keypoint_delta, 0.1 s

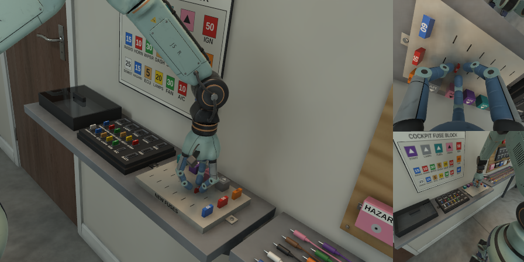R 56 511 741, 0 100 0, -70 0 71, 22, tips 0 -19 146, 16 9 146, -16 9 147. Base. Camera 552, 5 44 90, 99 -11 0

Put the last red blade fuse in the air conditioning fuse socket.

R500506500493500507507500493t500504500i496498500m505497500 B500500500
